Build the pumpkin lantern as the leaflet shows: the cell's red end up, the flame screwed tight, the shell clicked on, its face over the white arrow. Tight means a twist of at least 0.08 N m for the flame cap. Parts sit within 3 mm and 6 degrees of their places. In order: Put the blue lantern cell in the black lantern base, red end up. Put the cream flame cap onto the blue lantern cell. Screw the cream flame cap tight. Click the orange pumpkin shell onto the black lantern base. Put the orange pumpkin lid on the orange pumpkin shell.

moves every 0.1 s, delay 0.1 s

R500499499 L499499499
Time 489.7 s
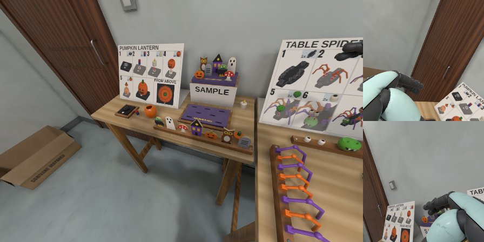C543 R556520287409529528520473594081t513490603i518589604m503590605e624569217 L436497289535538585592500462080t513510603i518411604m503411605e375510239 E518524

L499498499
L499496498e500496496
R499499499 L499494498e500493491
Re496501497 L499492497e499491490
R500500499e495501496 L499491497e499489491
Re494501495 L500488498501500500500e499486491
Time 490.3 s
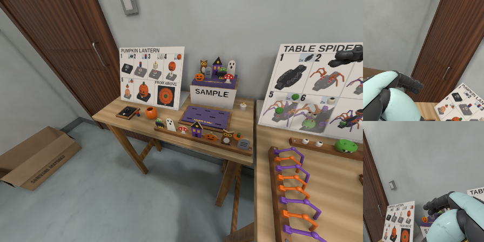C542 R556522288409529528521473594081t513490603i518589604m503590605e624572217 L436497290535538585592500462080t513510603i518411604m503411605e376510237 E518524

Re493500494 L500487499e499483490
Re491500493 L499486498e499481490
R499500499e490499491 L499484498e499479490
Re489498490 L499482498e499476490
Re488497489 L499481498e499475490
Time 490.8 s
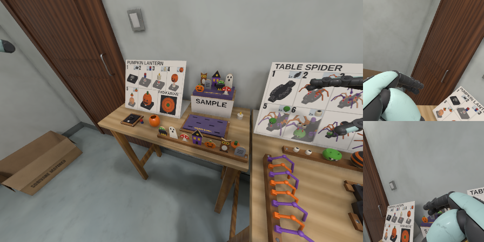C540 R558533293409529529521473594081t513490603i518589604m503590605e621582218 L438500295536538586592500461080t513510603i518411604m503411605e377511236 E518524

Re487496489 L500481499e499473490
Re487496488 L500480499e500472490
Re487495488 L499479499e500472490
Re487494488 L499478499e500472490
Re487493488 L500477499e501471490
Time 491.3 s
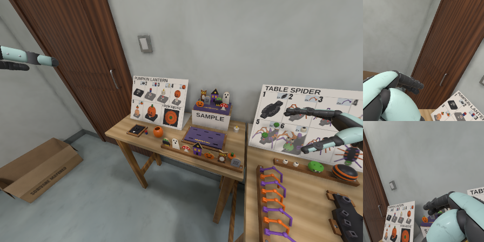C536 R561548301409529529521473594081t513490603i518589604m503590605e617594219 L441504304536538585592500461080t513510603i518411604m503411605e379511239 E518524

Re487492488 L500477499e502471490
Re487492489 L500477499e502472490
Re487491489 L499477499e502472490
Re487490489 L499477499e502472490
R500498499e487489489 L500478499e502472492
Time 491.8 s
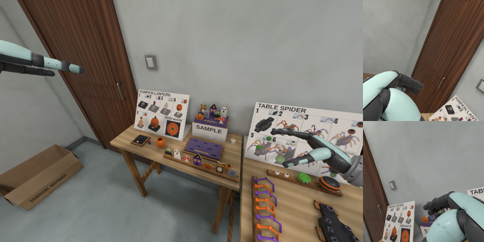C533 R564562309409529529522473594081t513490603i518589604m503590605e612605220 L443506312536538585592500461080t513510603i518411604m503411605e383509241 E518524

Re487489490 L500480499e502473493
Re487489490 L500480500e502473492
Re488488491 L500480500e502474492
Re488488491 L499481499e502475493
Re488488492 L499482499e501475493
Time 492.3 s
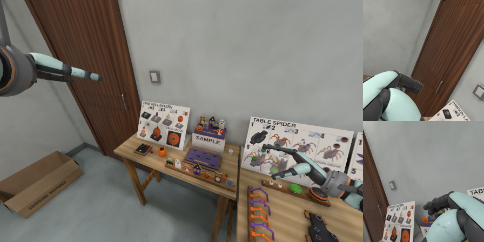C530 R566576315409529530522473594081t513490603i518589604m503590605e607612221 L446509319537538585592500460080t513510603i518411604m503411605e386507243 E518524

Re488488492 L500483499e501475494
Re490489493 L500485499e502478495
R500498499e493491495 L500487499e502482495
Re494493496 L500488499e502486495
R500498499e496494497 L500489499e502488495
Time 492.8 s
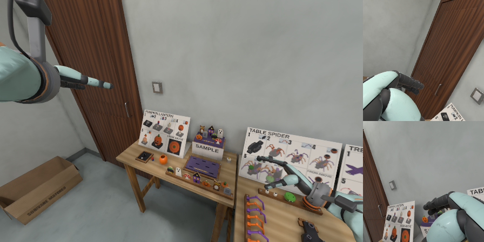C528 R568587320409529530522473594081t513490603i518589604m503590605e603618222 L448512324537538585592500460080t513510603i518411604m503411605e389506245 E518524

Re497495498 L500491499e502490495
L500493499e502493495
L499495499499500500500e502495496
Le501498497
L500498499
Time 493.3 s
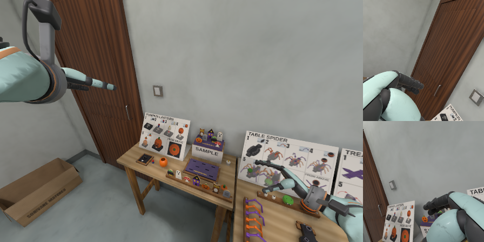C527 R568591321409529530522473594081t513490603i518589604m503590605e601619222 L448513326537538585592500460080t513510603i518411604m503411605e391505243 E518524

hold
hold
hold
B501501500
B505507502
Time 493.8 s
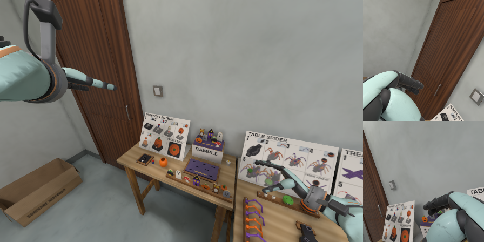C527 R568591321409529530522473594081t513490603i518589604m503590605e601619222 L448513326537538585592500460080t513510603i518411604m503411605e391504243 E518524

B511519506
B518531509
B525540511
B529546513
R497499504 B530549514
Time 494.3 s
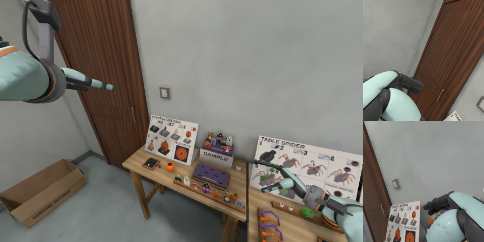C527 R567591322409529530522473594081t513490603i518589604m503590605e602619221 L447512326537538585592500460080t513510603i518411604m503411605e391505243 E518524

B530549514
B527545513
B523538511
B517528508
B510516505
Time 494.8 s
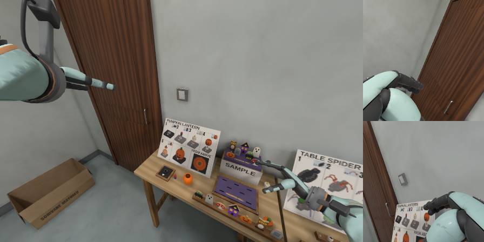C528 R568590321409530530522473594081t513490603i518589604m503590605e604619218 L448513325537538585592499460080t513510603i518411604m503411605e393505240 E518524

B504506502
R505498495 B505507501
B511514502
B518523504
B525531506
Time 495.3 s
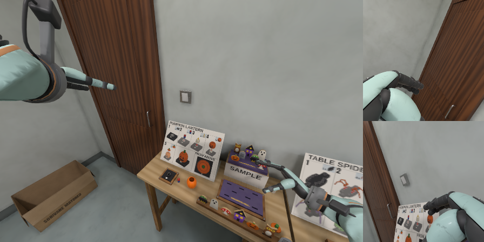C527 R567590322409528530522472594081t513490603i518589604m503590605e600619224 L448512326537538585592501460080t513510603i518411604m503411605e389505245 E518524

B530537507
B534543508
B537547508
B539549509
L500498497 B540551509
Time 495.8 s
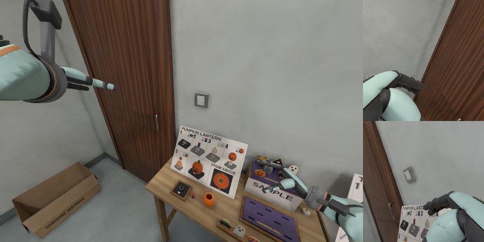C527 R568591321409529530522473594081t513490603i518589604m503590605e603619218 L448513326537538585592500460080t513510603i518411604m503411605e393504240 E518524

B540551509
B539550509
B537547509
B534543508
B529537507
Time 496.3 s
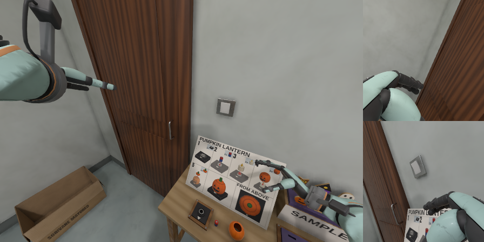C528 R568591321409530530522473594081t513490603i518589604m503590605e604619218 L448513325537539585592499460080t513510603i518411604m503411605e393504240 E518524

B524530505
B518522504
B511515503
B505507501
hold
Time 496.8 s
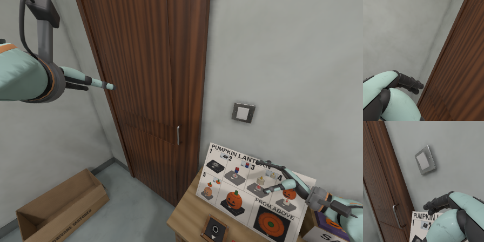C528 R568590320409530530522473594081t513490603i518589604m503590605e602619219 L448513325537539585592499460080t513510603i518411604m503411605e392504241 E518524

hold
hold
hold
hold
hold
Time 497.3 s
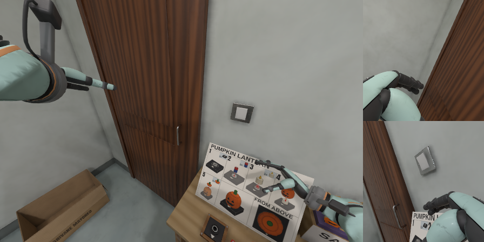C527 R568591321409529530522473594081t513490603i518589604m503590605e601619222 L448513326537538585592500460080t513510603i518411604m503411605e391505243 E518524

hold
hold
E499501
E485509
E458525
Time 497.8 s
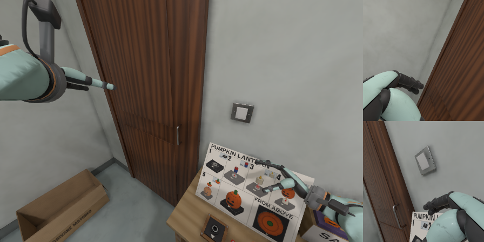C528 R568590322409529529522473594081t513490603i518589604m503590605e601619222 L448512325536538585592500461080t513510603i518411604m503411605e391505243 E518525

E424545
E394563
E376574
E372576
E384569
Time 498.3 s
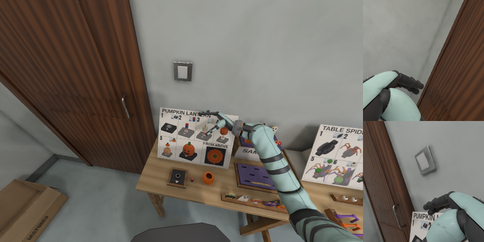C544 R516584345406529484476473593081t513490603i518589604m503590605e592613273 L408506293493538592600500508080t513510603i518411604m503411605e396498193 E490541

E411553
E446532
hold
hold
hold
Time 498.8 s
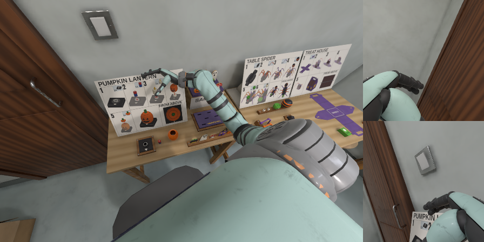C557 R471580346419529450442473577081t513490603i518589604m503590605e569609308 L391502257459538583589500545080t513510603i518411604m503411605e417494160 E468554

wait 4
Ri499500500m500494500
Ri497500500m500472495
Ri496500500m501453477
Ri496500500m502457464
Rm503477467
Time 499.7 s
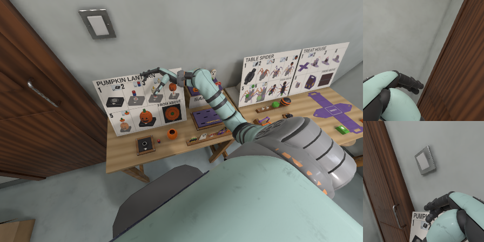C557 R470580346419529449442473577072t513490603i515589604m502560599e568609308 L390502256458538582589500545080t513510603i518411604m503411605e417494160 E468554

Rm501493481
Rm500498493
Rm500499495
R501499499t500502501i500498501
R502504496501501498500
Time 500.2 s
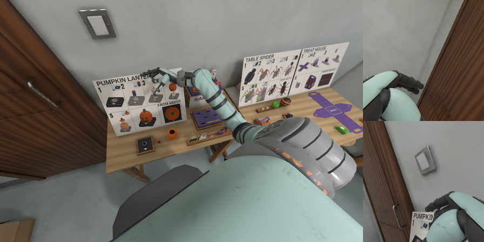C557 R470580346419529449442473577061t513489603i513589604m505536565e568609308 L390502256458538582589500545080t513510603i518411604m503411605e417494160 E468554

R504510493502502496500i500496501
R506514491502502495500t500505501
R507518489502502494500t500518503i500485503m500500498
R507520488502502493500t500503500i500497500m500501500
R507520488503503492500t500506501i500493501m500500499
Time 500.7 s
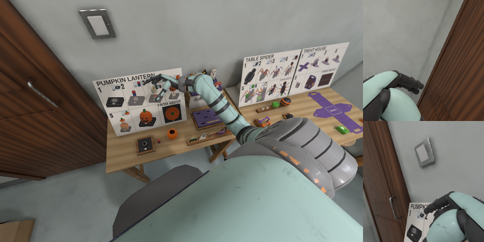C557 R472587343420537453443475578049t513497605i513582606m505536562e572610304 L390502256458538582589500545080t513510603i518411604m503411605e417494160 E468554

R507521488503503492500t501518500i501481500m500500498
R507521488502503492500t500500499i500500499m500500501e507505485
R506521488502503492500t500496498i500504498e505505484
R506521489502502492500t499493498i499507498e506504485
R506520489502502493500t500499500i500499500
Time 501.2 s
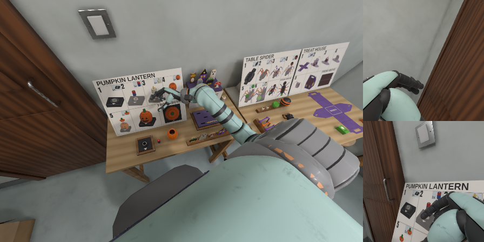C557 R476600337424551460444480581037t513505605i513573606m505537562e577612296 L390502256458538582589500545080t513510603i518411604m503411605e417494160 E468554

R506521488502503493500t501515500i501484500m500500498
R505521488502503492500t500504500i500497500m500499500
R505521489501503492500t500511499i500490499m500500499
R505521489501503492500t499499500i499504500m500500501
R504521489501502492500i499500500
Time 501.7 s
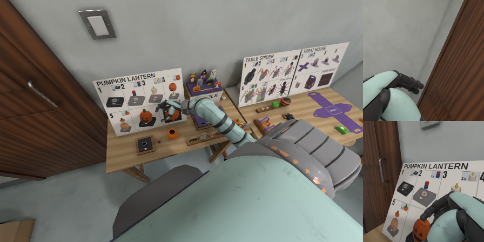C557 R479612331429561465446485583028t513511605i513567606m505536562e579614287 L390502256458538582589500545080t513510603i518411604m503411605e417494160 E468554

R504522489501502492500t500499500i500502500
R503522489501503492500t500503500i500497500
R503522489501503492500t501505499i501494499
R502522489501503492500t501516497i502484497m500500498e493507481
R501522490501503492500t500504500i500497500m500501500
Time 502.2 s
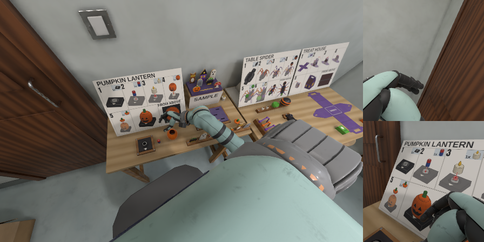C557 R481626325438573470449492585024t513514605i513564605m505537562e579617278 L390502256458538582589500545080t513510603i518411604m503411605e417494160 E468554

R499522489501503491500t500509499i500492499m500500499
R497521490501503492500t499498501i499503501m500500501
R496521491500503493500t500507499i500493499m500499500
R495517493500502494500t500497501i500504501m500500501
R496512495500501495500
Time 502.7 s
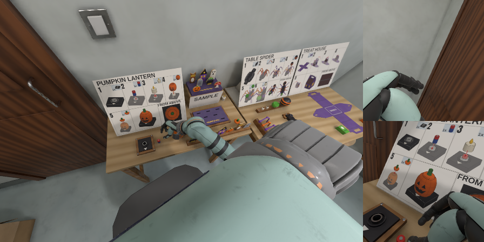C557 R481639320448581474453498588011t513523604i513555605m505537562e574620269 L391502256458538582589500545080t513510603i518411604m503411605e417494160 E468554

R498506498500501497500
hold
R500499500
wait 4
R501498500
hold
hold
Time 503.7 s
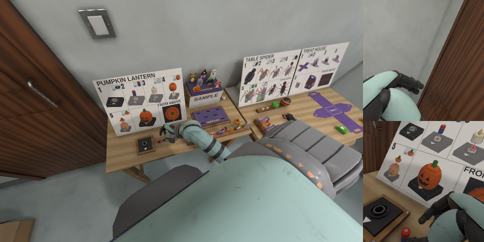C557 R480643318452584475454500589015t513520605i513559605m505537562e571621267 L390502256458538582589500545080t513510603i518411604m503411605e417494160 E468554

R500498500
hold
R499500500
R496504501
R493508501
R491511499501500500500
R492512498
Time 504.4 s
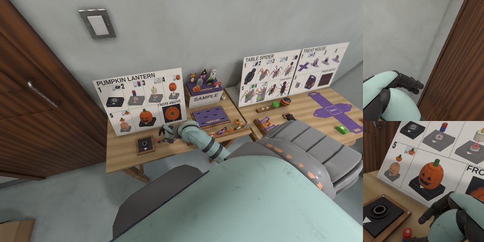C557 R478645319452584475454500589015t513520605i513559605m505537562e570621268 L390502256458538582589500545080t513510603i518411604m503411605e417494160 E468554

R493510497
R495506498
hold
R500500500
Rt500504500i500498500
